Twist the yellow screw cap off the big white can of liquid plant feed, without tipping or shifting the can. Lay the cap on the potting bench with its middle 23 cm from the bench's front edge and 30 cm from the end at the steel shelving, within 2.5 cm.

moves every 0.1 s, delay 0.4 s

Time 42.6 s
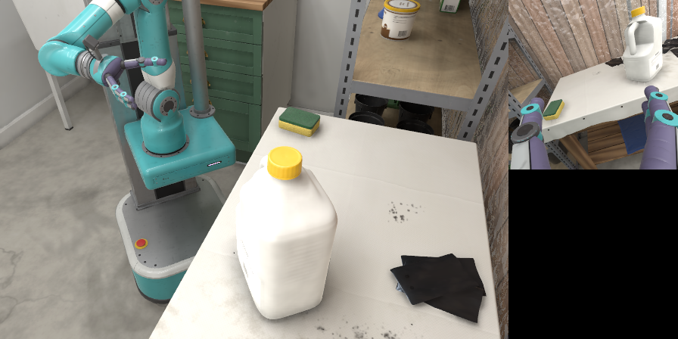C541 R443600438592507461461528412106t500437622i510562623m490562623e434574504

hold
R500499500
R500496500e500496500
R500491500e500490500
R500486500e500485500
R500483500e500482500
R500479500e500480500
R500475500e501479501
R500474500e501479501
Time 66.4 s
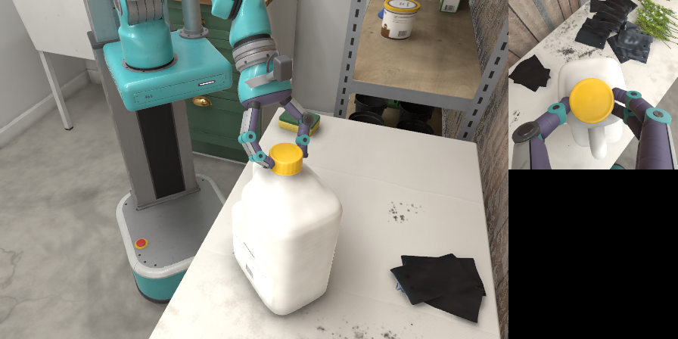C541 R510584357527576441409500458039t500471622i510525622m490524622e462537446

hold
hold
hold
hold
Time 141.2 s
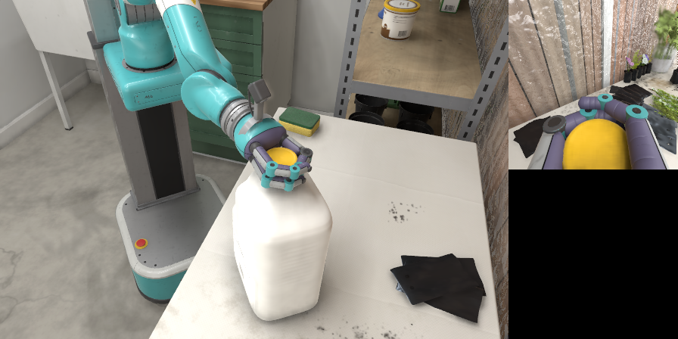C541 R516584344561511421421500439000t500514598i510493607m490499606e458544440

hold
hold
hold
hold
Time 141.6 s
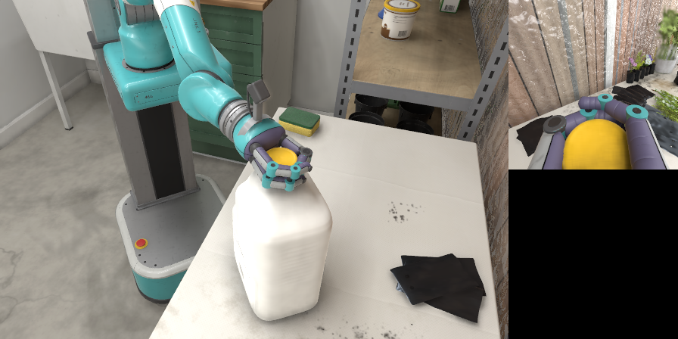C541 R517584344562510422422500437000t500514598i510493607m490499606e458545439

hold
hold
hold
hold
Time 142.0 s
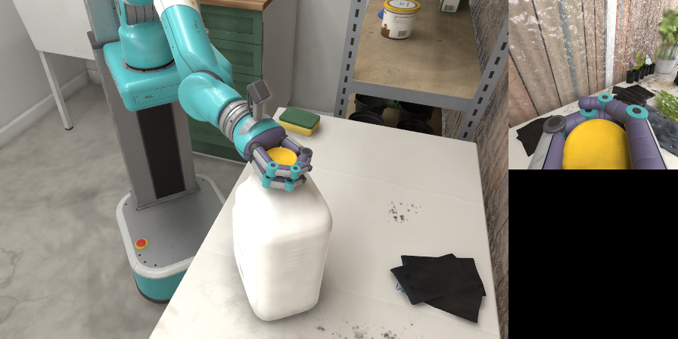C541 R517584344562510422422500437000t500514598i510493607m490499606e458545439

hold
hold
R502510499499496498500
R503510500499494498500
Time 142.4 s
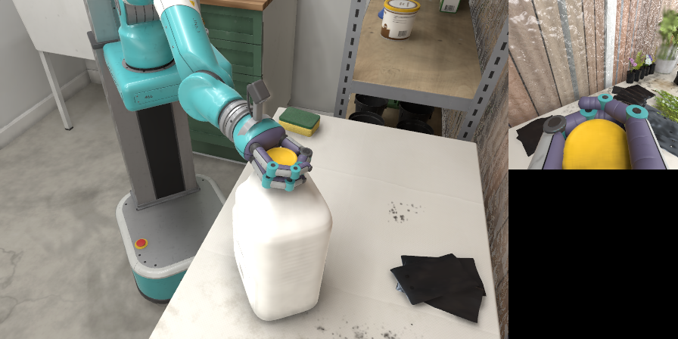C541 R517584344562510422422500437000t500514598i510493607m490499606e458545439

hold
R502510499
hold
hold
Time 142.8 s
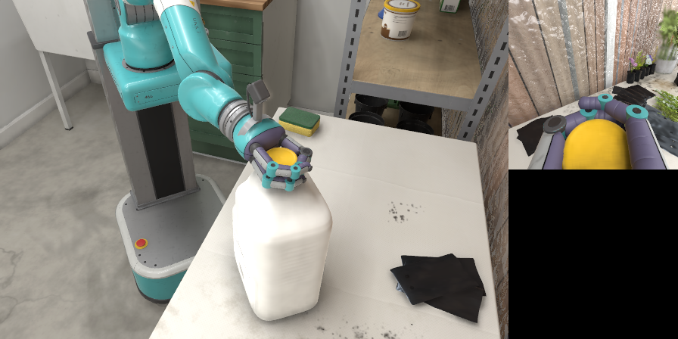C541 R517584344563510423423500437000t500514598i510493607m490499606e458545439

hold
hold
hold
hold
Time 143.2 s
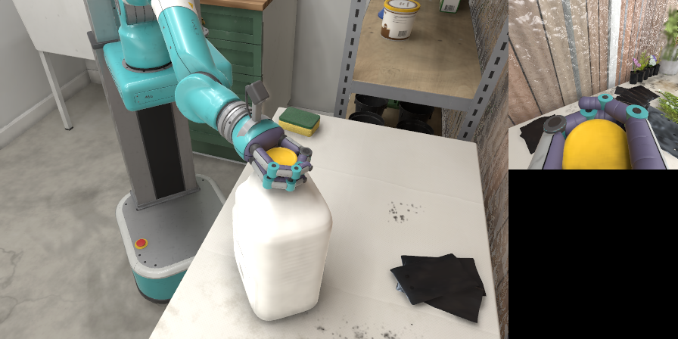C541 R517584344565510425424500435000t500514598i510493607m490499606e457545439

hold
hold
hold
hold
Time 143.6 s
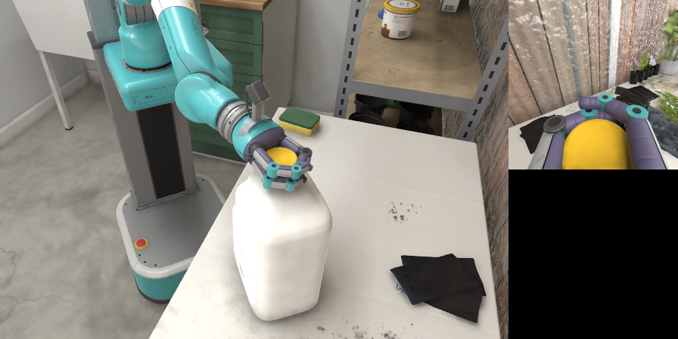C541 R517584344565510425424500435000t500514598i510493607m490499606e457545439

hold
hold
R502510499500496499500
R502510499500495499500
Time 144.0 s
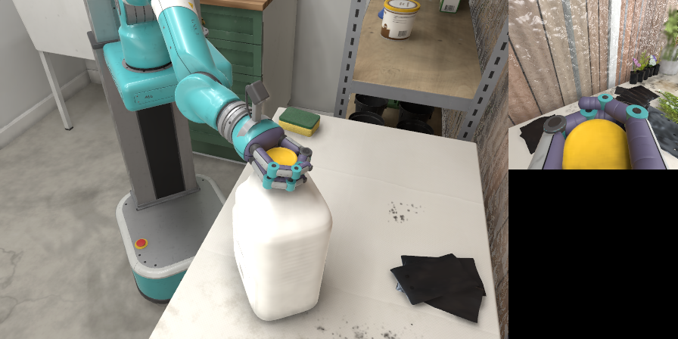C541 R517584344565510425424500435000t500514598i510493607m490499606e457545439

R502510499
hold
hold
hold
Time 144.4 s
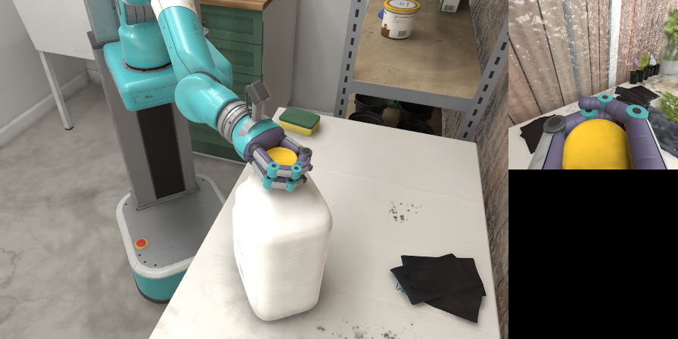C541 R517584344565511425425500434000t500514598i510493607m490499606e457545439

hold
hold
hold
hold
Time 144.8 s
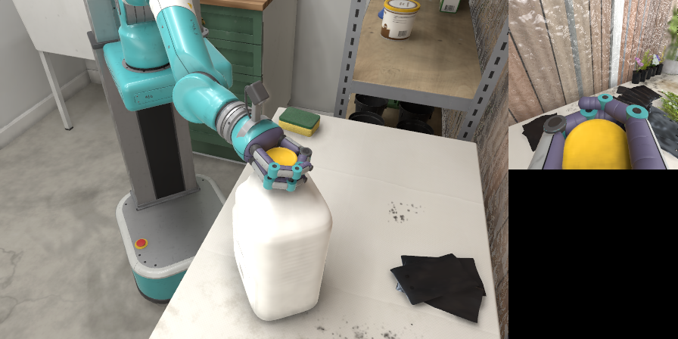C541 R517584345567511426426500433000t500514598i510493607m490499606e457545438

hold
hold
hold
hold
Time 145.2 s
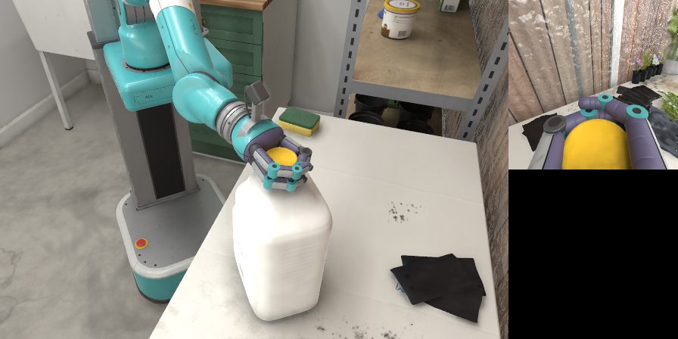C541 R517584345567511426426500433000t500514598i510493607m490499606e457545438

hold
R502510499499496498500
R502510499499494498500
R502510499
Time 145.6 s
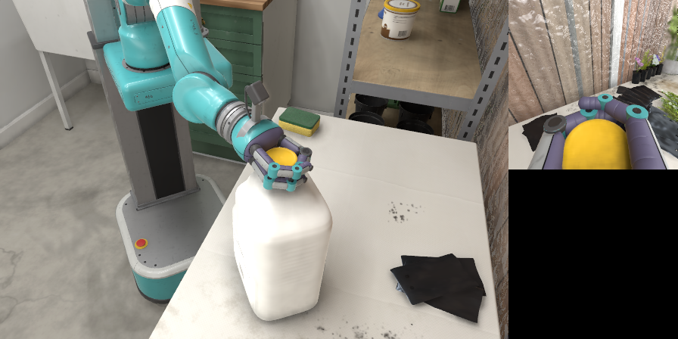C541 R517584345567511426426500433000t500514598i510493607m490499606e457545438

hold
hold
hold
hold
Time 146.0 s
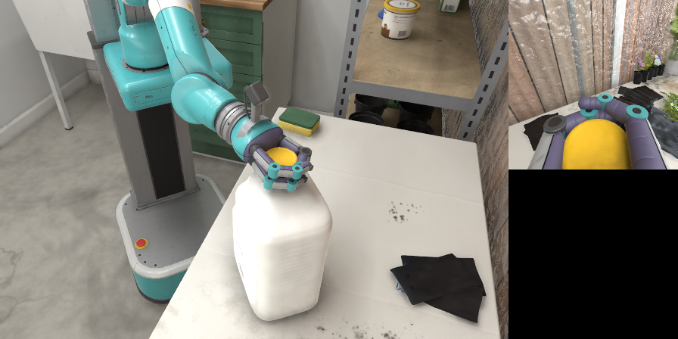C541 R517584345568511428427500431000t500514598i510493607m490499606e456546438

hold
hold
hold
hold
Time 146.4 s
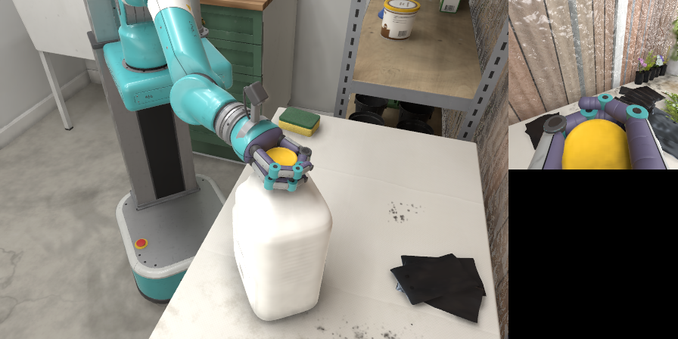C541 R517584345569511428428500431000t500514598i510493607m490499606e456546438

hold
hold
hold
hold
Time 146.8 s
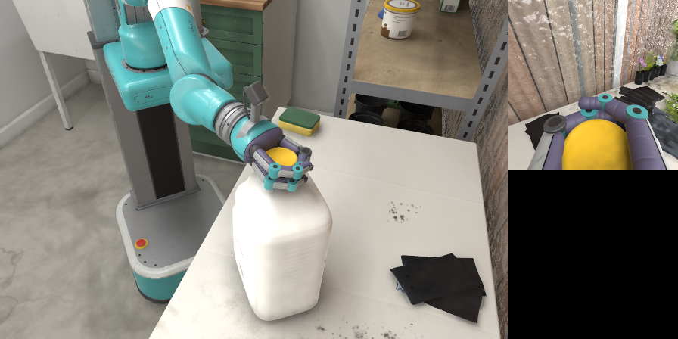C541 R517584345569511428428500431000t500514598i510493607m490499606e456546438

R502510499499496499500
R502510499499494499500
R502510499
hold
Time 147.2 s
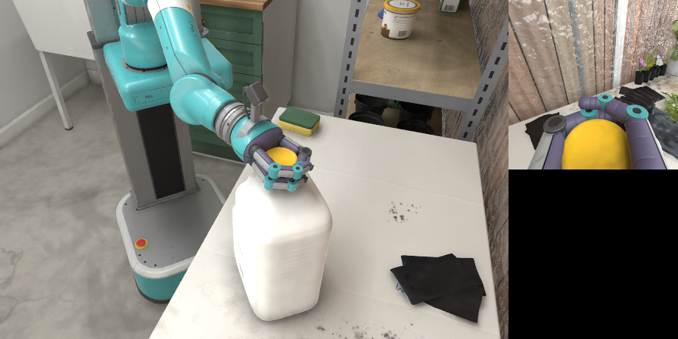C541 R517584345569511428428500431000t500514598i510493607m490499606e456546438

hold
hold
hold
hold
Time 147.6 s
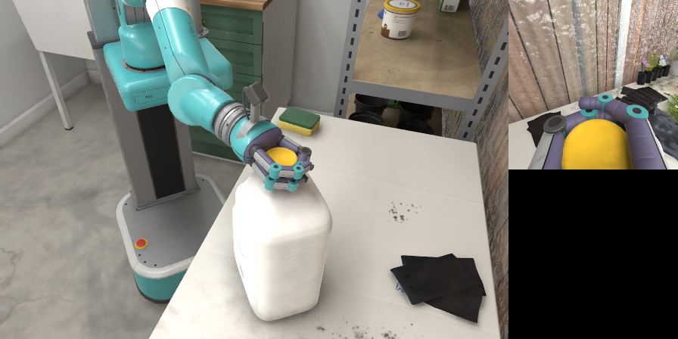C541 R518584345570511430429500429000t500514598i510493607m490499606e456546437

hold
hold
hold
hold
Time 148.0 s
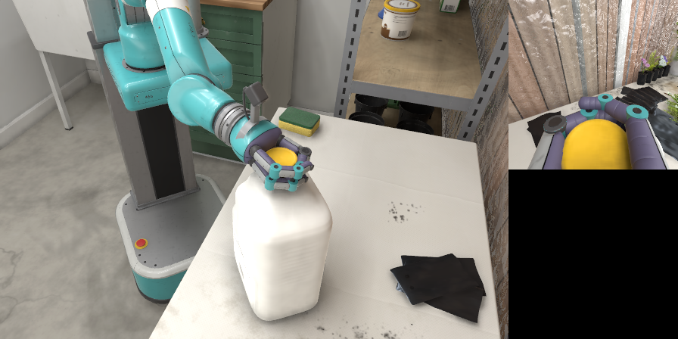C541 R518584345571511430430500429000t500514598i510493607m490499606e456546437

hold
hold
hold
R502510499499496498500
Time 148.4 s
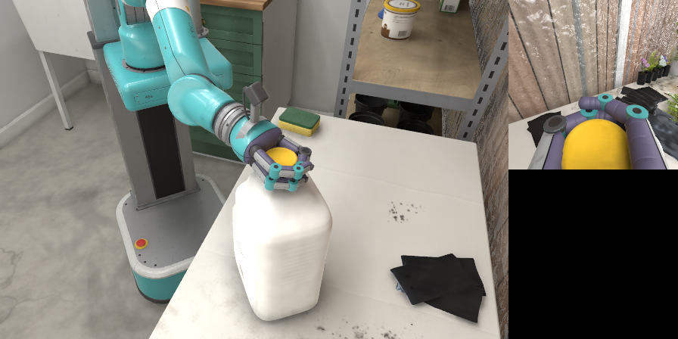C541 R518584345571511430430500429000t500514598i510493607m490499606e456546437

R502510500499494498500
hold
hold
hold
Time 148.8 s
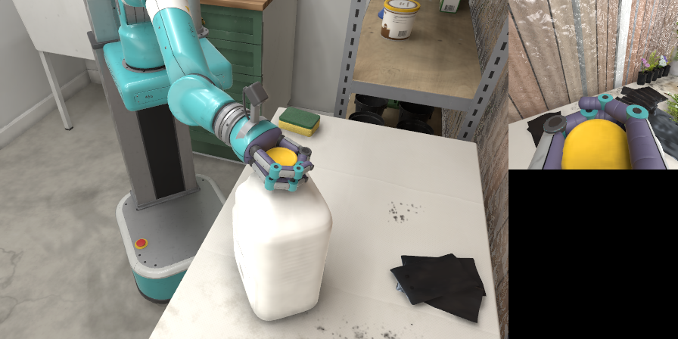C541 R518584345571511430430500429000t500514598i510493607m490499606e456546437

hold
hold
hold
hold
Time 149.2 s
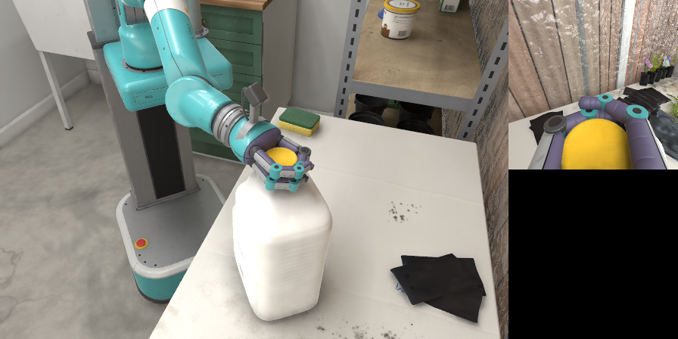C541 R518584345572511432431500427000t500514598i510493607m490499606e455547437

hold
hold
hold
hold
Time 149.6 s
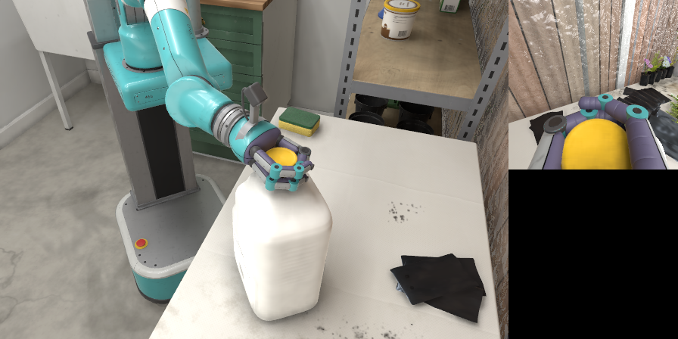C541 R518584345572511432431500427000t500514598i510493607m490499606e455547437

hold
hold
R502510499500496498500
R502510499500494498500
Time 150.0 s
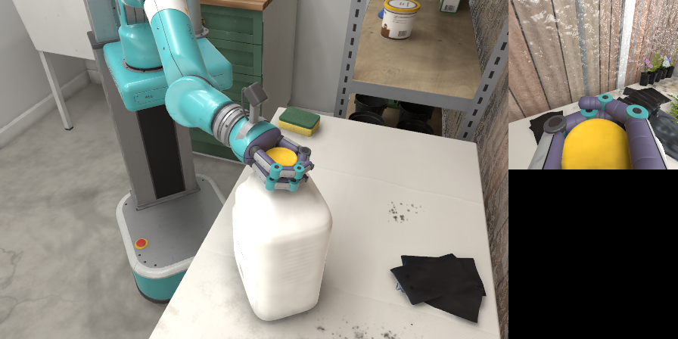C541 R518584345572511432431500427000t500514598i510493607m490499606e455547437

hold
R502510499
hold
hold
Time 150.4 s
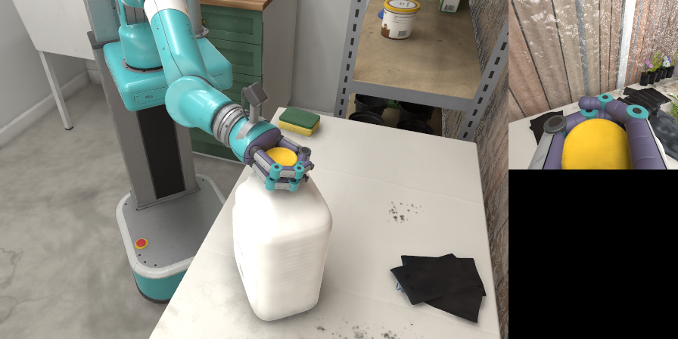C541 R518584345573511432432500427000t500514598i510493607m490499606e455547437

hold
hold
hold
hold
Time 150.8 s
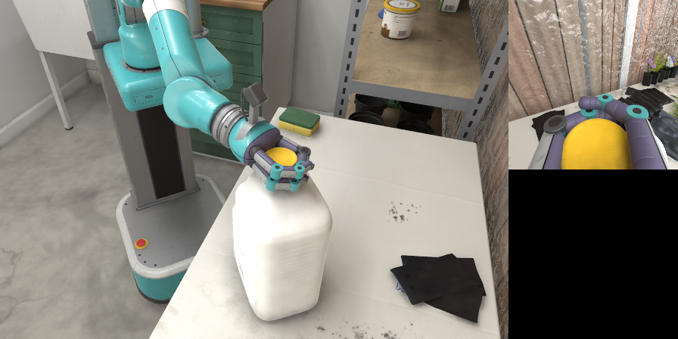C541 R518584345574511434433500425000t500514598i510493607m490499606e455547437

hold
hold
hold
hold
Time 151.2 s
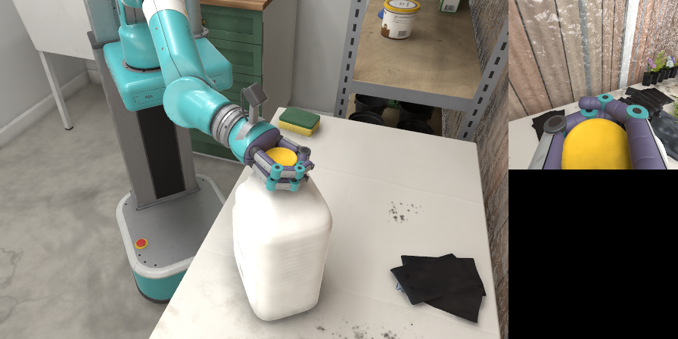C541 R518584345574511434433500425000t500514598i510493607m490499606e455547437

hold
hold
R502510499499495497500
R502510500499494497500
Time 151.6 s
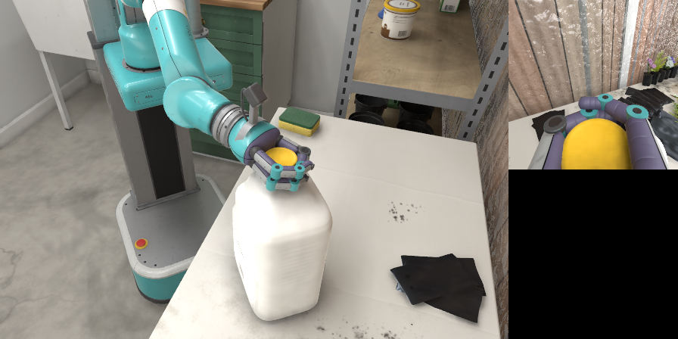C541 R518584345574511434433500425000t500514598i510493607m490499606e455547437

hold
hold
hold
hold
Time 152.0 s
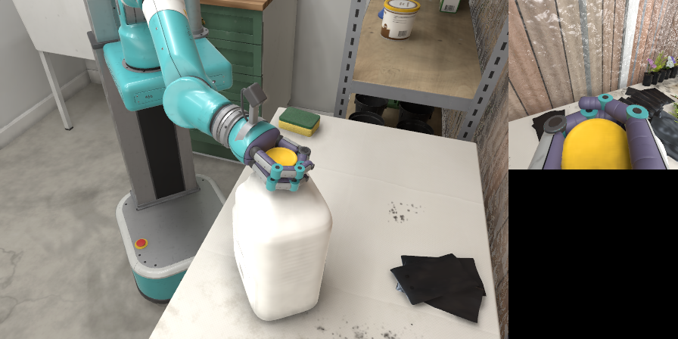C541 R518584346575511434434500425000t500514598i510493607m490499606e455548436

hold
hold
hold
hold
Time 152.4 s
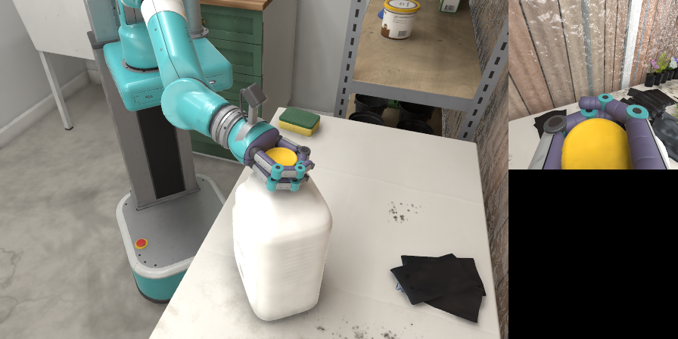C541 R518584346576511435435500424000t500514598i510493607m490499606e455548436

hold
hold
hold
hold
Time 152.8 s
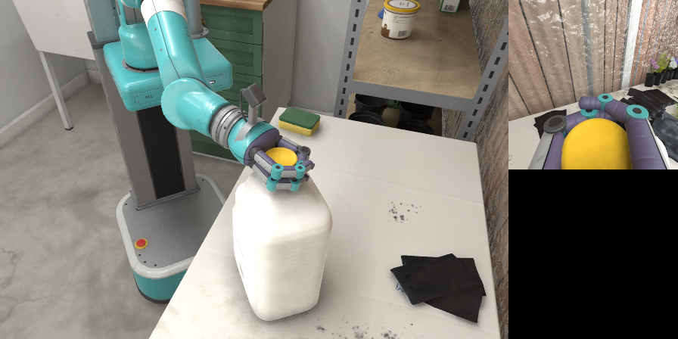C541 R518584346576511435435500424000t500514598i510493607m490499606e455548436

R502510499500495498500
R502510500500493498500
hold
hold
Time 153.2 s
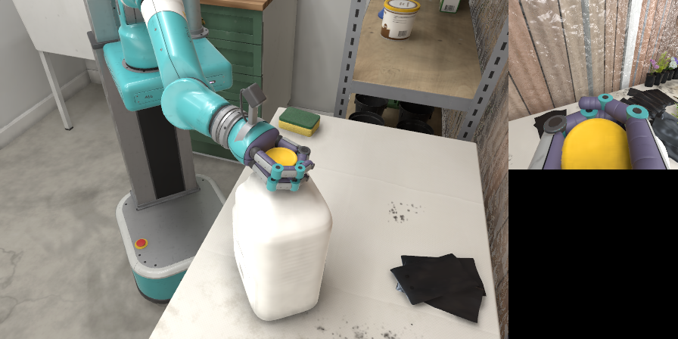C541 R518584346576511435435500424000t500514598i510493607m490499606e455548436

hold
hold
hold
hold
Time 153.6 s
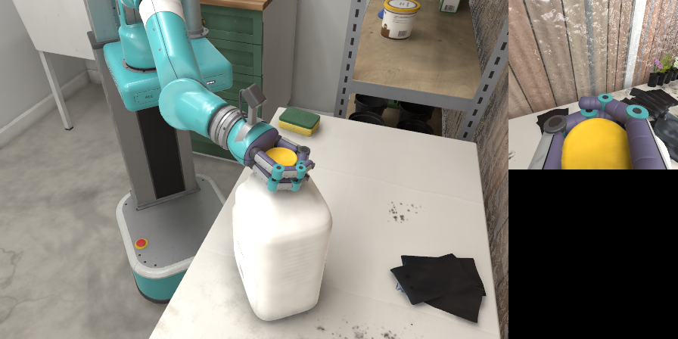C541 R518584346577511438437500422000t500514598i510493607m490499606e454548436

hold
hold
hold
hold
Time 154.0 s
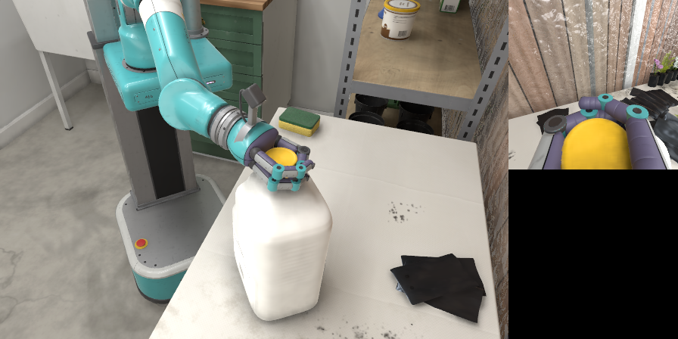C541 R518584346578511438437500422000t500514598i510493607m490499606e454548436

hold
hold
hold
R502510499499495497500
